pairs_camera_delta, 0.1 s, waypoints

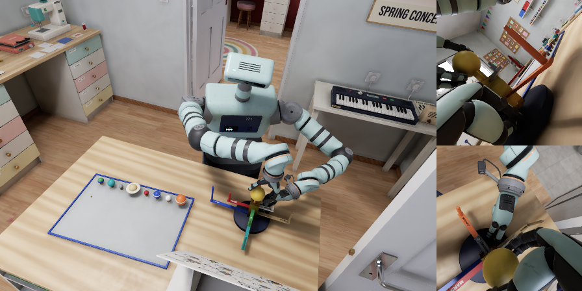R 140 168 924, -62 51 59, 76 56 32, 57, tips 13 4 105, 20 74 106, 5 74 106. L 177 247 1031, -55 76 35, 71 20 68, 0, tips 13 -41 99, 22 -42 105, 4 -40 103. Base. Camera 888, 7 -74 -67

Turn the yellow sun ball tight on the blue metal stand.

R: position x=+0 y=+1 z=+1 rotation rx=+2.7 ry=-28.0 rz=-25.0 grip=-1 thumb thumb_x=-1 thumb_y=+0 thumb_z=+0 index index_x=+0 index_y=+0 index_z=+0 middle middle_x=+0 middle_y=+1 middle_z=+0 | L: position x=-1 y=+7 z=+5 rotation rx=+0.5 ry=+0.2 rz=-0.4 thumb thumb_x=-4 thumb_y=+4 thumb_z=+1 index index_x=+0 index_y=+2 index_z=-1 middle middle_x=+0 middle_y=-1 middle_z=+2 | base forward=+0 left=+0 turn_left=+0.0
